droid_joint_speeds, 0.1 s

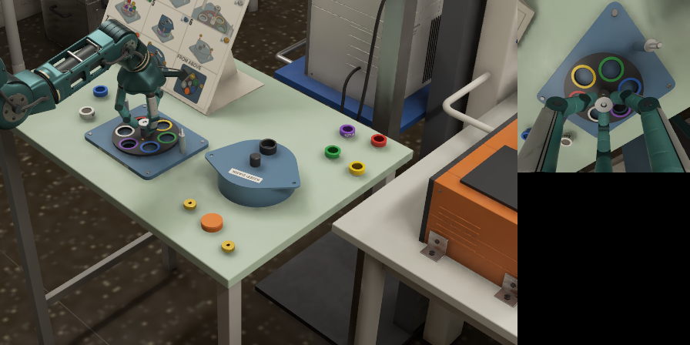R joints -11 15 85 10 -61 165, 520 107 933, -1 1 -100, -91 -41 0, 23, tips 0 -20 152, 18 10 152, -17 10 152. Torso joints 843. Base. Camera -206 -1254 1979, 48 63 -61, 80 -60 1

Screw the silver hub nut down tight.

[0.00, 0.01, -0.02, 0.00, 0.01, 0.00, 0.83, 0.000, -0.011, -0.002, 0.004, 0.012, 0.001, -0.013, 0.002, 0.011, 0.000, 0.000, 0.000, 0.00]
